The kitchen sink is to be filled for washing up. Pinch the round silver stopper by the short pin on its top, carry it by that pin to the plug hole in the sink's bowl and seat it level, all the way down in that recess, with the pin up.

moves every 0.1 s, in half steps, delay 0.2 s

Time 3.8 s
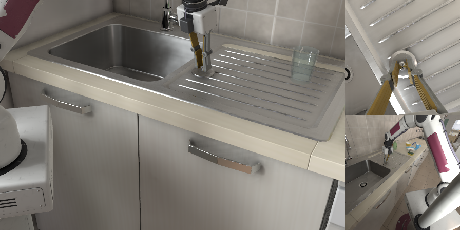C530 R521615529518597516567500426019

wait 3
R500488500
R500474502
R490452510
R478438521500498500500
R456446541500492500500
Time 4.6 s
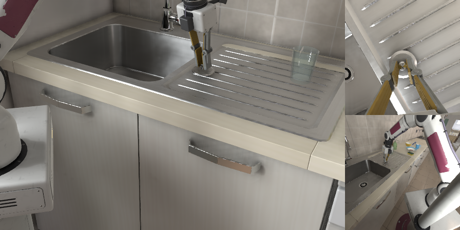C530 R521611530518597517567500426019

R437466558500484500500
R420486576500478500500
R408498586500476500500
R403504591500476500500
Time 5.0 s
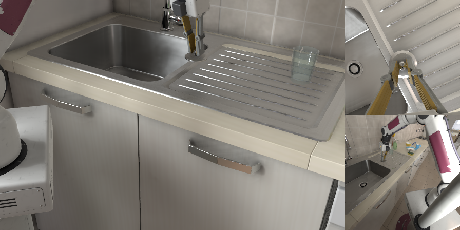C530 R513604538517597518572500431019

R401508593500476500500
R403516591500476502500
R406528589502474502500
R411548584502478502500
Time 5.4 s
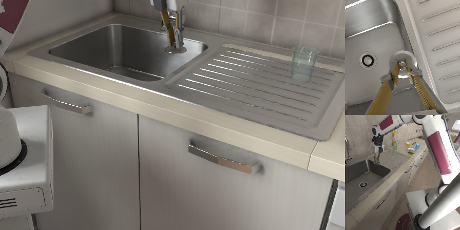C530 R497605552515597519581499441019

R416566579502480500500
R423582572500484500500
R430594565500484500500
R435600562502484500500
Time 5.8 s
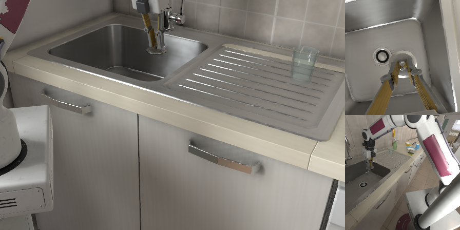C530 R483615566512597521587500451019

R437602558502484500500
R442598553502486500500
R447588548502488500500
R459568538502490500500
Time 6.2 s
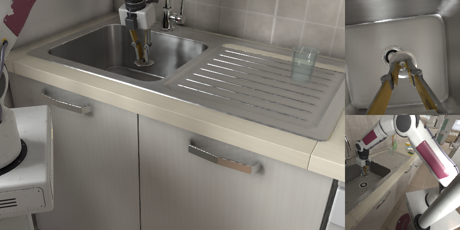C530 R473631576510597522591500459019

R471548527
R484526513
R493512507
hold
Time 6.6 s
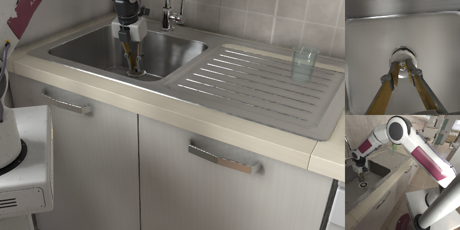C530 R467641581509597523593500463019

hold
hold
R500508500
R500518498
R500540498
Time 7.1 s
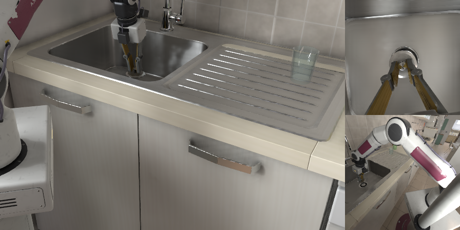C530 R467641581509597523593500463019

R503556496498500500500
R502566498
R502562498
R500552500
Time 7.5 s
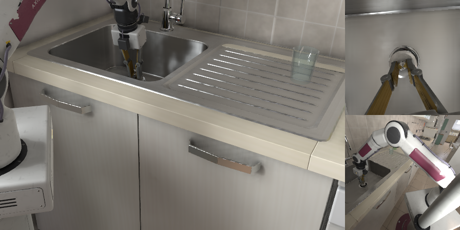C530 R467649581509597522593500463019

R500538500
R500526500
R500518500
hold
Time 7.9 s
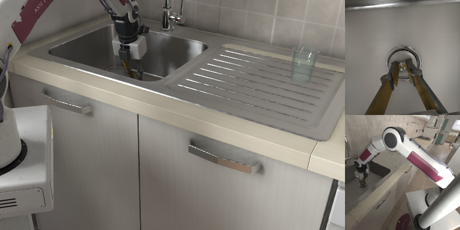C530 R467656581509597522593500463019

R500506500
hold
hold
R500500500
hold
hold
hold
R500500500500500500531
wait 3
